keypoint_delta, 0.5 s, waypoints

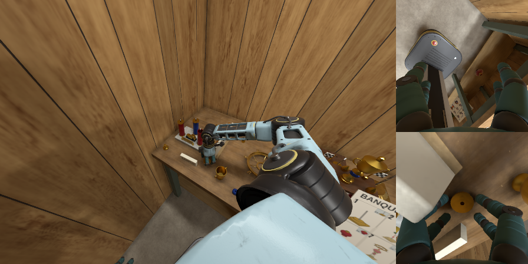R 54 664 437, 0 100 0, 28 0 -96, 43, tips 19 -29 131, 19 29 131, -19 29 131, -19 -29 131. L -254 665 -57, 21 92 33, 4 -34 94, 112, tips 19 66 131, 19 -66 131, -19 -66 131, -19 66 131. Base. Head -42 45. Camera 1458, 0 71 71, 100 0 0

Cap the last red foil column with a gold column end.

R500518499501500501501500501t500499500i500500500m500501500r500500500 L500500500500500500500500500 B500500500
